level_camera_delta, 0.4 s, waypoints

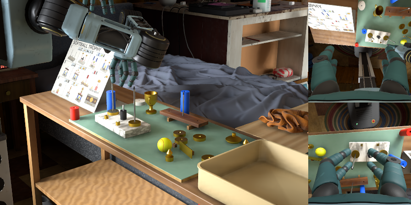R -118 442 1579, -15 98 -10, -59 -1 81, 37, tips 19 -27 131, 19 26 131, -19 26 131, -19 -27 131. L -218 211 1794, 0 100 0, 70 0 -72, 112, tips 19 66 131, 19 -66 131, -19 -66 131, -19 66 131. Base. Camera 654, 0 31 95, 100 0 0

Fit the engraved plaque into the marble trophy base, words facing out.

R566549395506435495500i500500500m500499500r500500500 L500500499 B500500500
